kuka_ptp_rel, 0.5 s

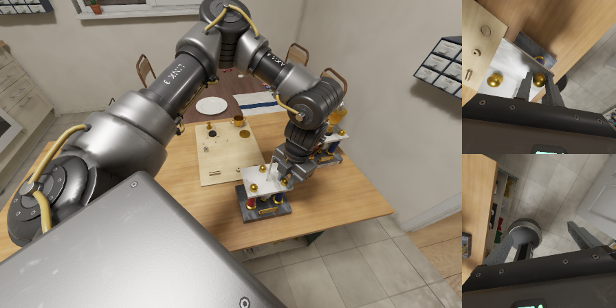R joints 127 40 -129 101 -72 25 145, 528 -352 265, 0 0 -100, 0 -100 0, 110. L joints 108 17 -113 114 -66 9 -9, 463 126 159, 0 -1 -100, -24 -97 0, 27. Torso joints 762. Base. Head 41 48. Camera 110 51 637, 51 44 -74, 65 -76 0

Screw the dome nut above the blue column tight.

R: PTP_REL {A1 -0.11, A2 -0.05, A3 0.01, A4 0.02, A5 0.07, A6 -0.08, A7 0.09}
L: PTP_REL {A1 2.61, A2 -1.27, A3 -4.46, A4 0.16, A5 4.50, A6 1.13, A7 -63.13}
L: GRIP(17.2)
SET_torso({t1 0.9})
